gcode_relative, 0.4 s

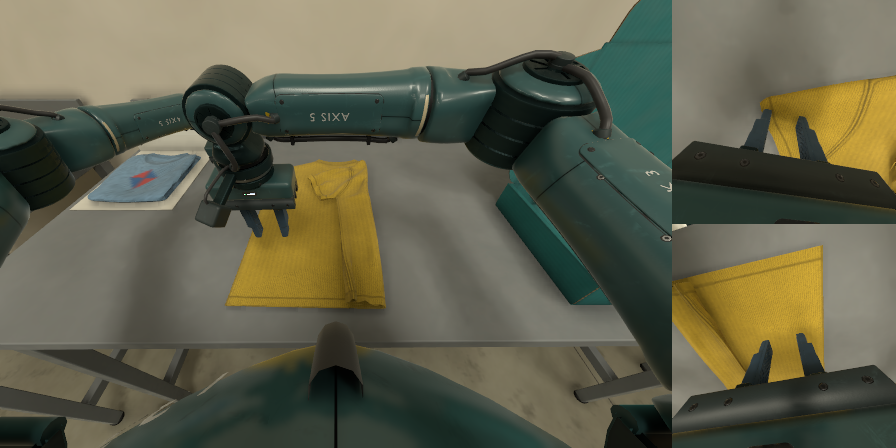R 390 112 89, 11 -2 -99, -2 100 -2, 35. L 652 246 16, 20 0 -98, 0 -100 0, 35. Base. Head 0 45. Camera 110 0 381, 71 0 -71, 0 -100 0

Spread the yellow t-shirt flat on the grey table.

T1 G91 G1 X-47.4 Y26.1 Z-12.7 A0.3 B3.4 C-0.1 S35.2
